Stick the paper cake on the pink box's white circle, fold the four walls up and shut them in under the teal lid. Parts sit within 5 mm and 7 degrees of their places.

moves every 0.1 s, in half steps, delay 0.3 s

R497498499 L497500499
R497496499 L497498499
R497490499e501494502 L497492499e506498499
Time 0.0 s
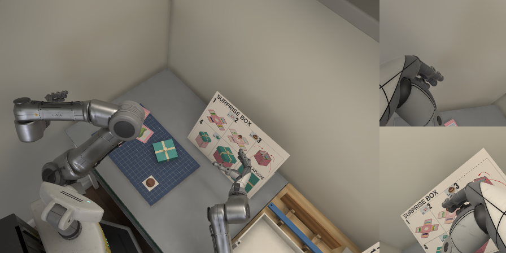C559 R568777375451525584587516546104t509490633i525612635m507613635r489613631e563812248 L412768423568556547563488423104t509510633i525388635m506387635r489387631e472721378

R498484501e501486502 L498484501e505490502
R497476499e501478502 L497476499e505482502
R497470499e501472502 L496470500e505476502
R497462499e501464502 L496464500e504470500
R496456500e501460502 L497458499e506468499
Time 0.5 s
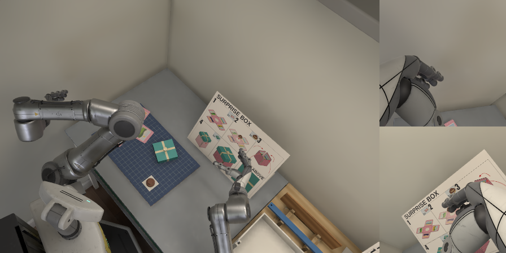C559 R568775375451525584587516546104t509490633i525612635m507613635r489613631e563810248 L412766423568556547563488423104t509510633i525388635m506387635r489387631e472719378

R496450500e502456504 L497452499e510466498
R498446501e502454505 L498448501e509466496
R498452501e502456504 L498454501e508466499
R497456499e501458502 L497458499e506464499
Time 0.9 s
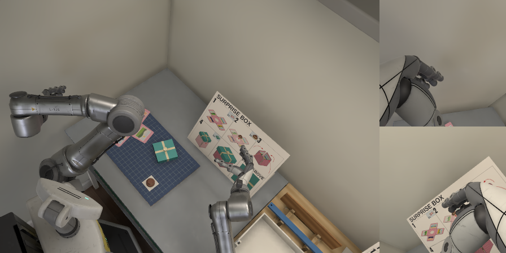C559 R568766375451525584587516546104t509490633i525612635m507613635r489613631e563800248 L412757423568556547563488423104t509510633i525388635m506387635r489387631e472710377

R497458499e500460500 L497458499e505464502
R497456499e501460502 L497458499e505464502
R497456499e501460502 L496458500e505464502
R497458499e501462502 L496460500e504464500
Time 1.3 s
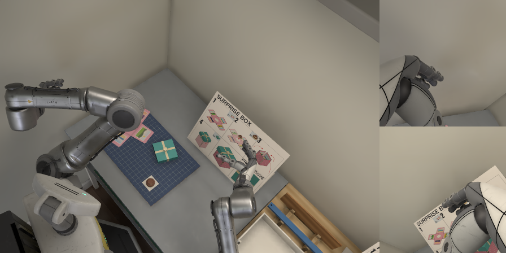C559 R568756375451525584587516546104t509490633i525612635m507613635r489613631e563791248 L412747423568556547563488423104t509510633i525388635m506387635r489387631e473701377

R497458499e501460502 L497460499e506466499
R496458502e501460502 L497460499e507466501
R498460501e499462503 L497460499e507466501
R497456499e499460503 L498458501e506466499
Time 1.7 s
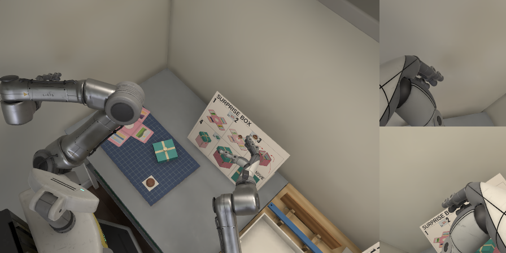C559 R568747375451525584587516546104t509490633i525612635m507613635r489613631e563782248 L412738423568556547563488423104t509510633i525388635m506387635r489387631e473692377

R497456499e501460502 L498458501e507464501
R496454500e501456502 L496456500e505462502
R496456500e501458502 L496458500e505462502
R497454499e501458502 L497456499e506464499
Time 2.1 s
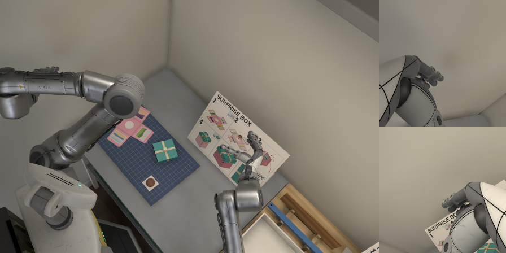C559 R568738375451525584587516546104t509490633i525612635m507613635r489613631e563773248 L412729423568556547563488423104t509510633i525388635m506387635r489387631e473683377

R497456499e499460503 L497458499e507464501
R497456499e501458502 L497456499e507464501
R497458499e501458502 L497458499e507464501
R497456499e501458502 L497456499e506464499
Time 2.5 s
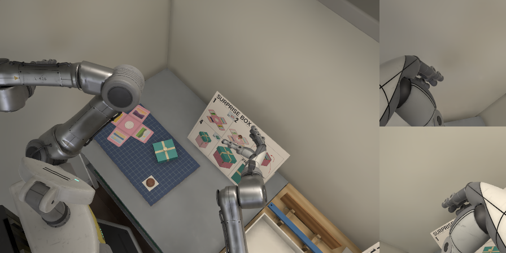C559 R568729375451525584587516546104t509490633i525612635m507613635r489613631e563763248 L412720423568556547563488423104t509510633i525388635m506387635r489387631e473673377

R496454500e500458504 L496456500e506464499
R496456502e500460504 L496458500e505464502
R498458501e501460502 L496460500e505464502
R497458499e501460502 L497460499e507466501
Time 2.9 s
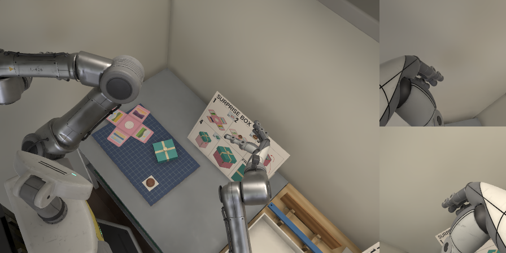C559 R568720375451525584587516546104t509490633i525612635m507613635r489613631e563754248 L412710423568556547563488423104t509510633i525388635m506387635r489387631e473664377

R497454499e501458502 L497456499e508466499
R496456500e501458502 L497456499e508466499
R496456500e501460502 L496458500e507466501
R497458499e499462503 L496460500e507466501
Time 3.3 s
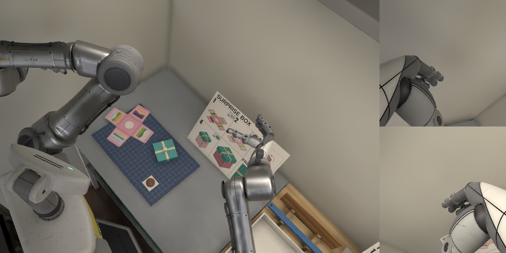C559 R568711375451525584587516546104t509490633i525612635m507613635r489613631e563745248 L412702423568556547563488423104t509510633i525388635m506387635r489387631e472655377

R497458499e499460503 L496458500e507466501
R497458499e501460502 L497460499e507466501
R496458500e501460502 L497460499e507466501
R496460500e499462503 L497460499e507466501
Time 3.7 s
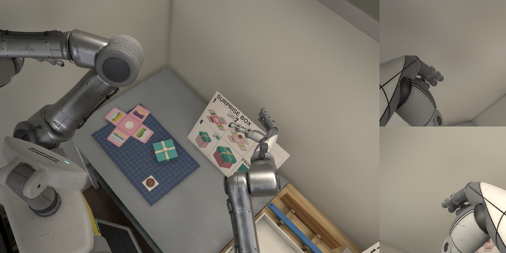C559 R568703375451525584587516546104t509490633i525612635m507613635r489613631e563738248 L412694423568556547563488423104t509510633i525388635m506387635r489387631e472648377

R497464499e498464501 L496466500e506464504
R497472499e498470501 L496474500e504468505
R496480500e499480503 L496480502e506482504
R496488502e500490504 L498488501e509496500
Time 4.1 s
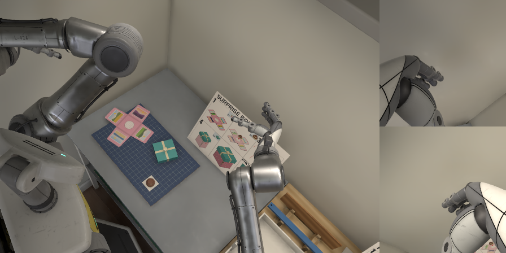C559 R568693375451525584587516546104t509490633i525612635m507613635r489613631e563728248 L412684423568556547563488423104t509510633i525388635m506387635r489387631e472637377

R498494501 L497494499e509504500
hold
hold
hold
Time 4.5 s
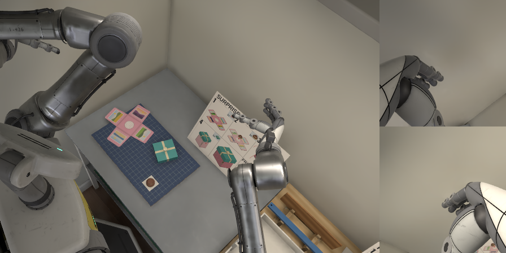C559 R568690375451525584587516546104t509490633i525612635m507613635r489613631e563725248 L412681423568556547563488423104t509510633i525388635m506387635r489387631e472633378

R485510487496498502500 L478486490497496499500
R476526476493494505500 L459472481495490498500
R474540470492492508500 L450466476493488499500
R476548469492490506500 L451464473493484499500
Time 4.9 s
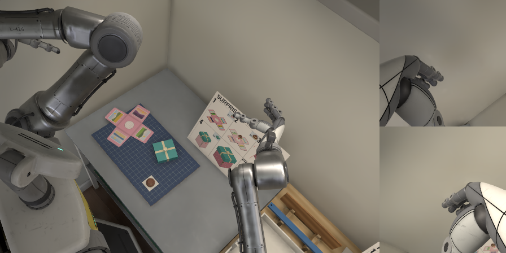C559 R567691374451526583587517546104t509490633i525612635m507613635r489613631e563725246 L411680422568556547564487424104t509510633i525388635m506387635r489387631e471632378

R476550471493490503500 L454456466497468497500
R478550475494490501500 L459446461503448497500
R481550476495490498500 L475446467511438500500
R482552475494490496500 L492452482519438503500
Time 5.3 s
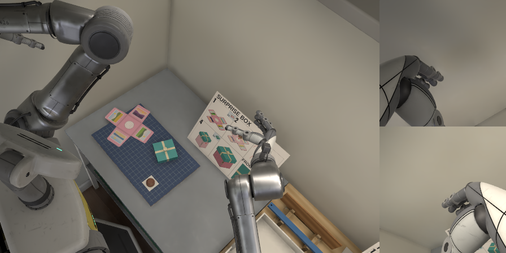C559 R563700368445527579583523550104t509490633i525612635m507613635r489613631e561727241 L401673417563557552571483432104t509510633i525388635m506387635r489387631e468629377

R479550477496492495500 L499454498527442512500
R478548479495492493500 L503454512531446521500e570652579
R474548481495492493500 L509454525534454533500e556672587
R474548481495494493500 L516454537532462543500
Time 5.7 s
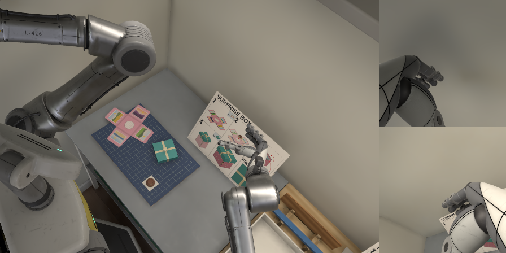C559 R558713362440531574580523555104t509490633i525612635m507613635r489613631e558733232 L396660413528549583596492473104t509510633i525388635m506387635r489387631e484650385

R476546480497494493500 L533454545530472552500
R478546479497494493500 L550458548526482559500
R478548479495494493500 L568464551522492560500
R480548478494494492500 L581472550520500561500
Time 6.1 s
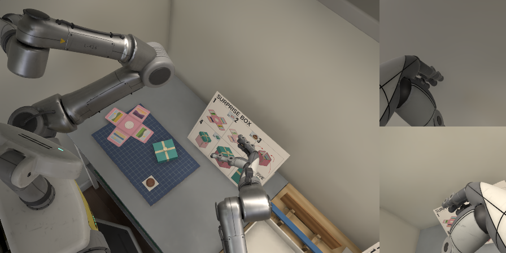C559 R554724357439537570579521558104t509490633i525612635m507613635r489613631e555737225 L399649420490531595597525503104t509510633i525388635m506387635r489387631e492686402

R479548481494494492500 L589482548518504562500e465672524
R479548481495494493500 L591490547517506563500e450664524
R479546483495494493500 L592500549515506563500e436656519
R479544483495496493500 L591510547515508563500e426646515
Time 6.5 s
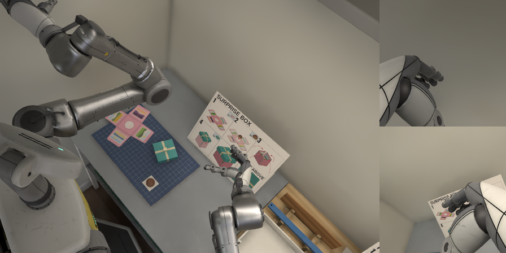C559 R550735353438543566577519561104t509490633i525612635m507613635r489613631e551740220 L416642430478509597576564512104t509510633i525388635m506387635r489387631e489722410

R482542484495496493500 L590520541514512557500e424630507
R482540484495496493500 L591530534511516550500e426612500
R484540483495496493500 L591540528506520543500e431598493
R485540485496496495500 L587548523503522540500e436586489
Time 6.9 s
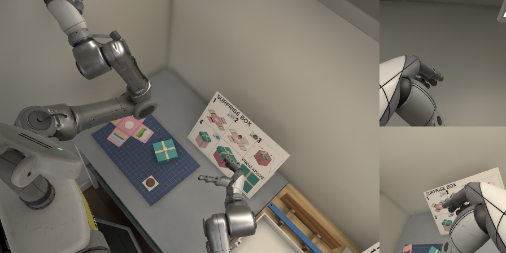C559 R547744349438547563576517562104t509490633i525612635m507613635r489613631e549742217 L434642439481492598546587516104t509510633i525388635m506387635r489387631e479744413

R485538485496496495500 L582554518501524537500e436578484
R485538485496496495500 L581560515499526533500e435570483
R485536487496496495500 L577564510498528529500
R485536487496498495500 L574566509495528528500
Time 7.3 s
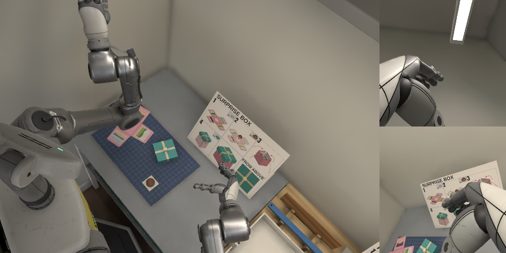C559 R544753346438552559575516564104t509490633i525612635m507613635r489613631e546745213 L454651445498484599518597516104t509510633i525388635m506387635r489387631e465765412

R485536487496498495500 L573570507494528527500
R485536487496496495500 L572572505493528525500
R487536486496496495500 L567574503490528522500
R487538486496496495500 L565578500489528520500e446536482
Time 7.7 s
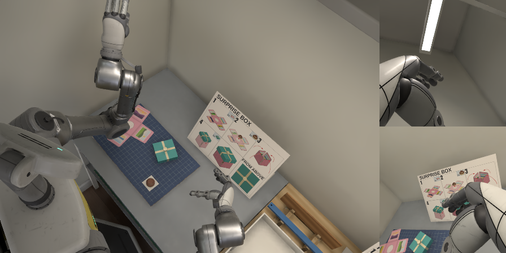C559 R541763342439556556574515565104t509490633i525612635m507613635r489613631e542748210 L475666447523489597498599512104t509510633i525388635m506387635r489387631e449781407

R485538487496496495500 L561580495489528520500
R485536487496498495500 L556582493487528519500
R485536485497498497500 L552584488487530519500
R485534485496496495500 L547586483486530517500
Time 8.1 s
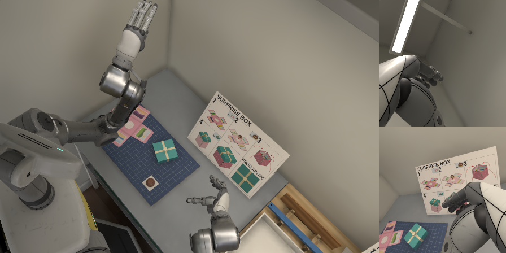C559 R539770339439559553573515567104t509490633i525612635m507613635r489613631e540750208 L489681447539499592486599507104t509510633i525388635m506387635r489387631e441787403

R485536485496496495500 L545586482484528518500
R485536485496496495500 L545588482484528518500
R485536485496496495500 L545588482484526518500
R485534485496498495500 L543590483484526518500
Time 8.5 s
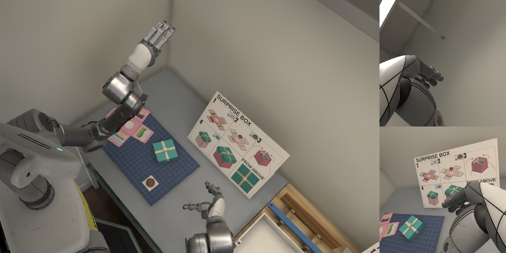C559 R536778336440563550572515568104t509490633i525612635m507613635r489613631e537752206 L501700444557514581474596502104t509510633i525388635m506387635r489387631e430794399

R482534484494498496500 L541590484482526519500e450504507
R482534484494496496500 L539590480481524517500e455502511
R482532484495496493500 L537590479481522517500e460500509
R482534484495498493500 L535592480481522517500e466500506
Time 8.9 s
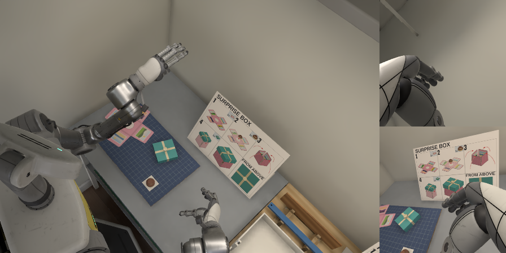C559 R533787333441566546571514569104t509490633i525612635m507613635r489613631e534755203 L512720439568531567461592497104t509510633i525388635m506387635r489387631e419797397

R481534482493498494500 L534590478481522517500e469498509
R481534482494498496500 L532592477479522518500e473496512
R482532484494496496500 L530590478479520518500
R482532484493496494500 L529592476479518518500
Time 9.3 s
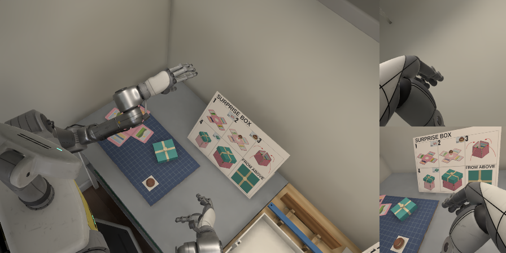C559 R529796328443571542570515570104t509490633i525612635m507613635r489613631e529758201 L522744433573550547447584492104t509510633i525388635m506387635r489387631e409798398

R479534483493498494500 L527594477478518519500
R479532483493498494500 L524594476477516517500
R481532482490498493500 L524592474477514517500
R482530484491498495500 L524594474476514519500
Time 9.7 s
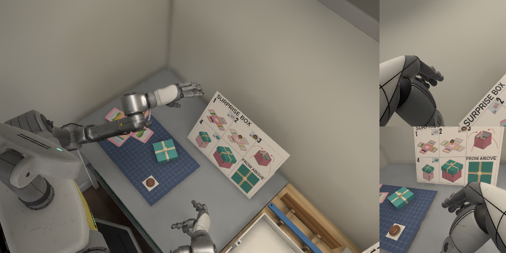C559 R526802325445574538569515571104t509490633i525612635m507613635r489613631e527759199 L528762428571564531436576488104t509510633i525388635m506387635r489387631e405798399

R487518490495498498500 L521594473476514519500
R494506496497500499500 L518588477478510519500
L509554485486506513500
L501516493
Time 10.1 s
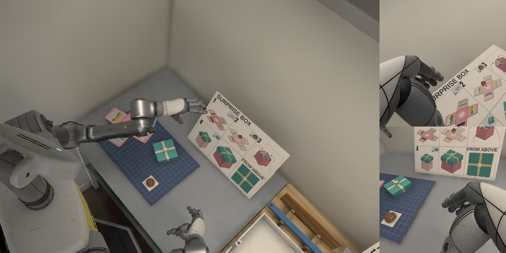C559 R523809321447578532569517571104t509490633i525612635m507613635r489613631e523762198 L534784422563577511425564483104t509510633i525388635m506387635r489387631e404797401

hold
hold
hold
hold
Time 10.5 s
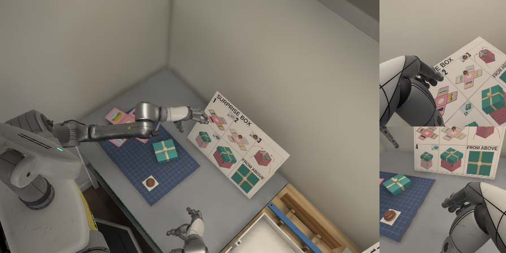C559 R523810321447579532569517571104t509490633i525612635m507613635r489613631e523763198 L536794419558582502420557481104t509510633i525388635m506387635r489387631e404796402

R498498501
L496496502
hold
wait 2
R497498499 B500500503
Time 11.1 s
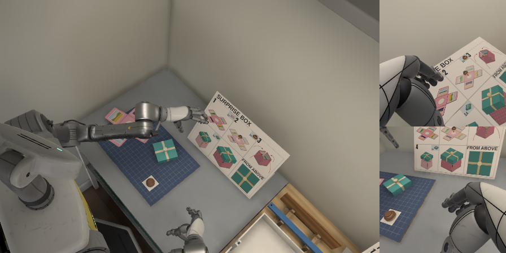C559 R523810321447579532569517571104t509490633i525612635m507613635r489613631e523763198 L535793419558582502420557481104t509510633i525388635m506387635r489387631e404796402

B500499510
B500497521
B501495533
B501494544
B501493553
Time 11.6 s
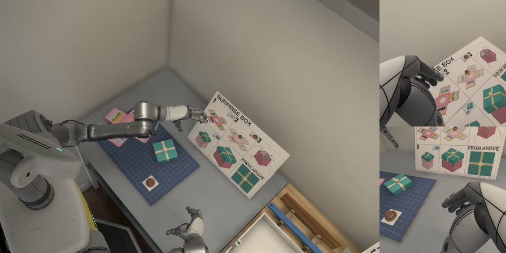C559 R522809323447579531567517572104t509490633i525612635m507613635r489613631e526763201 L533793421558582503421557479104t509510633i525388635m506387635r489387631e401796401

B501492561
B501491568
B501490574
B502489577
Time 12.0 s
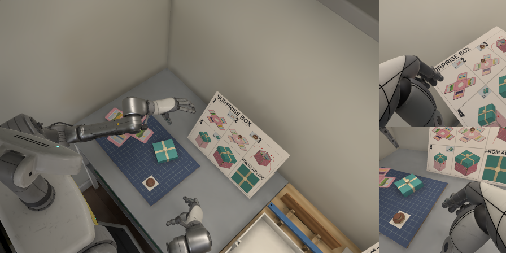C559 R520810335443579523556517581104t509490633i525612635m507613635r489613631e542763216 L516793434557582511424557469104t509510633i525388635m506387635r489387631e387796395

B502489579
B502490579
B501490576
B501490573
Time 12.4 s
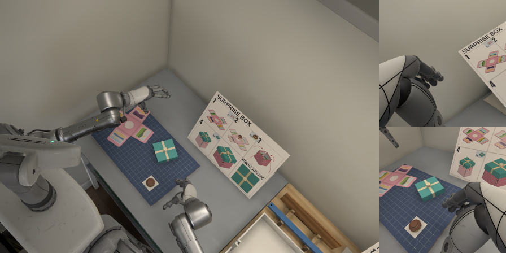C559 R513809351439579512540517590104t509490633i525612635m507613635r489613631e556763236 L491793447554581522432557455104t509510633i525388635m506387635r489387631e374796386

B501491567
B502492560
B501493552
B501494543
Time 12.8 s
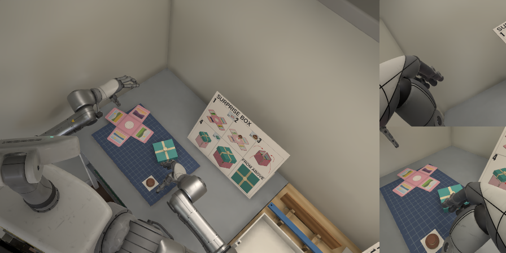C559 R500809369438579496516517597104t509490633i525612635m507613635r489613631e571763272 L454793457546581535445557439104t509510633i525388635m506387635r489387631e355796366

B500495532
B500497521
hold
hold
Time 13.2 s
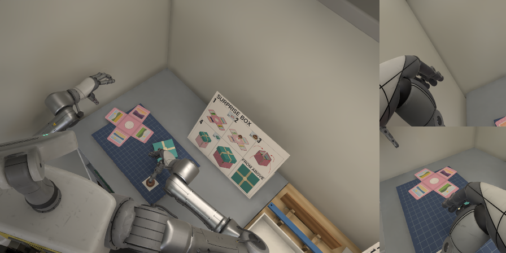C559 R491810377440579488502518598104t509490633i525612635m507613635r489613631e575763287 L434793458541581541454557432104t509510633i525388635m506387635r489387631e349796357

hold
hold
hold
Ri499500500m500495500r500499500
